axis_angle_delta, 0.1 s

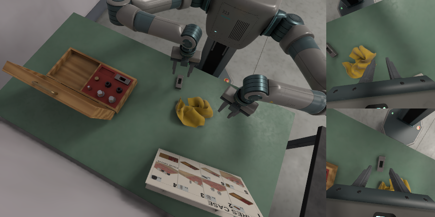R 454 -127 108, 1 0 -100, -27 96 0, 66. L 568 147 140, 0 0 -100, 18 98 0, 40. Base. Camera 940 -21 900, -32 -12 -94, -46 89 4

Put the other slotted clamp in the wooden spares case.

right position: 0.1 0.0 -1.7; gripper: 6.0
left position: 0.0 0.0 0.0
base: 0.0 0.0 0.0
